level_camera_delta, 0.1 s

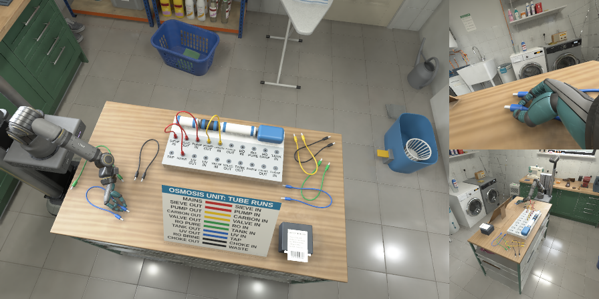R -413 1183 315, 72 50 -48, -55 0 -84, 2, tips 14 29 103, 14 50 105, 5 38 53. Base. Camera 1191, 2 89 45, 100 -2 0

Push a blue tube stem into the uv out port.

R500499500500500500498t500506498i500493497m500500500 B500500500
